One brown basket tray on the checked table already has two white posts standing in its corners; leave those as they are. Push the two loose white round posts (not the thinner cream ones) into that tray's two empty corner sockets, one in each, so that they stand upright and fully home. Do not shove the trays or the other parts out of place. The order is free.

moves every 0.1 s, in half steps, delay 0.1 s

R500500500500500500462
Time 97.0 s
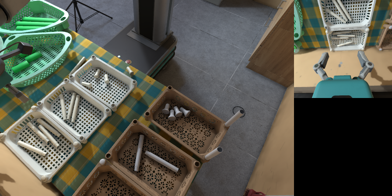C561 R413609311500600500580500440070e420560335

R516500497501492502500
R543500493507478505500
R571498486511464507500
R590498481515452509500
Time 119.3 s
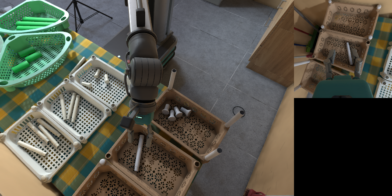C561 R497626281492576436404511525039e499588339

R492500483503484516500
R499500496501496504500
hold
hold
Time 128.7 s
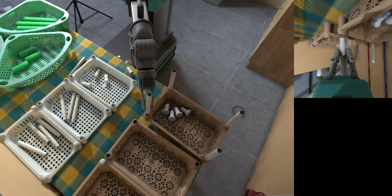C561 R504645319506562422599503510015e498615382

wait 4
R503500500
R504500499
R500500497
R496500498
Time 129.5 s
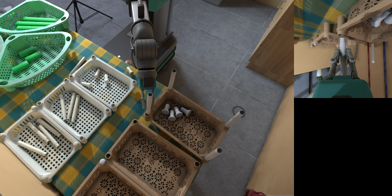C561 R504645319506562422599503510015e498615382

hold
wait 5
R501500502
hold
R500500500
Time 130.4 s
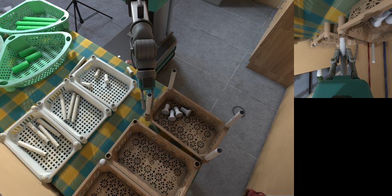C561 R504645319506562422599503510015e498615382

R497500497
hold
hold
hold
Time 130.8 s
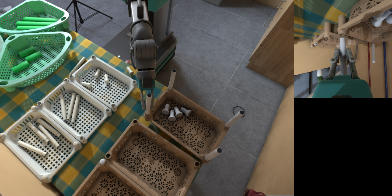C561 R504645319506562422599503510015e498615382

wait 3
R500504500
R500514500e500514500
R500524500e500524500
R500522500e500522500
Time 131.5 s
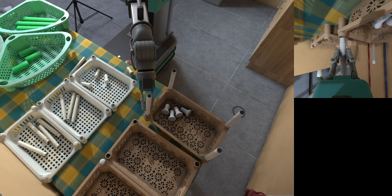C561 R504647319506562422599503510015e498616382

hold
hold
R500500500
R500508497507500499500
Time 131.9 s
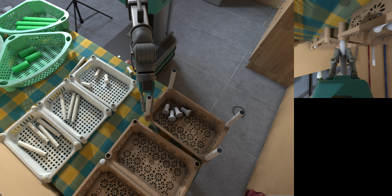C561 R504649319506562422599503510015e498619382

R502516496513500500500
hold
hold
R500498500498500501500
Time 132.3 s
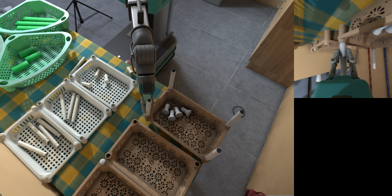C561 R504651318506565425599502510015e498619380

R500494503494500499500
R500494503496500501500
hold
hold
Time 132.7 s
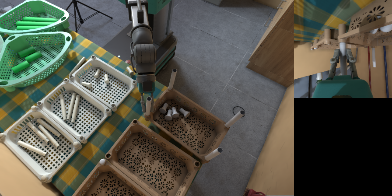C561 R504650318506563423599503510015e498619381

hold
hold
hold
hold
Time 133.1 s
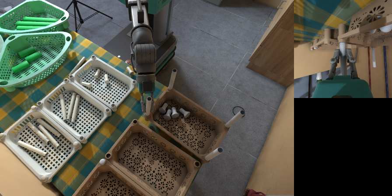C561 R504650318506563423599503510015e498619381

hold
hold
R500500500
R499502498503500500500
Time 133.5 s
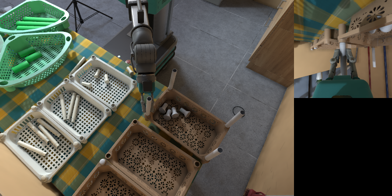C561 R504650318506563423599503510015e498619381

hold
hold
hold
hold
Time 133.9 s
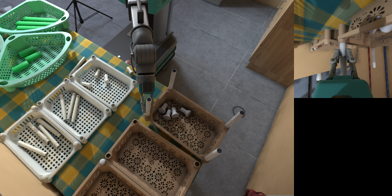C561 R504650318506564424599503510015e498619380

R502500499500500500527
hold
hold
hold
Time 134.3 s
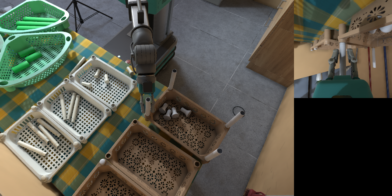C561 R504650318506564424599503510025e498619380

hold
hold
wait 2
R498498501
R500490500e500490500
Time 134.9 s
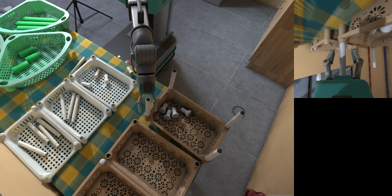C561 R504650318506564424599503510042e498619380

R501476502e500476500
R501462502e501464502
R500450500e500458503
R500442500e499456506
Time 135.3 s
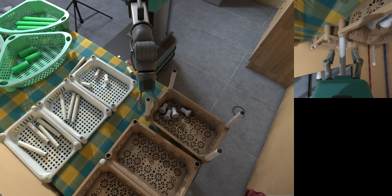C561 R504646318506564424599503510042e498614381

R500444500e498456504
R500446500e500458503
R500450500e500458500
R500450500e500458500
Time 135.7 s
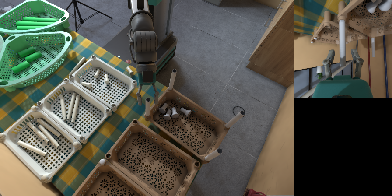C561 R504635318506563422599503510042e498604381

R500450500e500456500
R500448500e498458501
R500448500e498456501
R500450500e500458500
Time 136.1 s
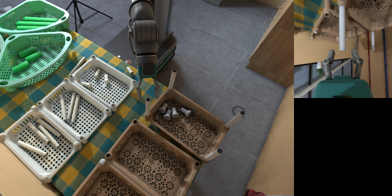C561 R504625318506563422599503510042e498594381

R500456500e500458497
R500468500e499462496
R500484500e500480497
R500496500
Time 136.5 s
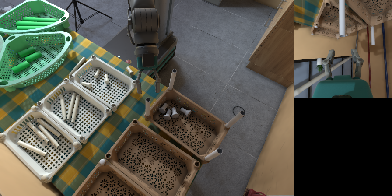C561 R504616318506564424599503510042e498585380

hold
hold
hold
hold
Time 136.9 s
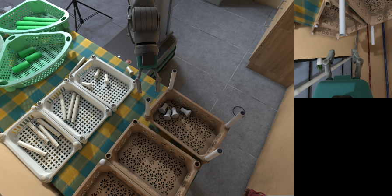C561 R504616318506564424599503510042e498584380

hold
hold
hold
hold
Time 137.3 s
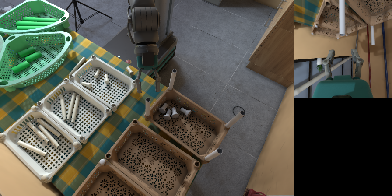C561 R504616318506564424599503510042e498584380

hold
hold
hold
hold
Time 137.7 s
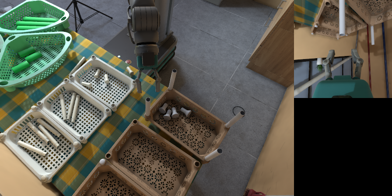C561 R504616318506564424599503510042e498584380

done
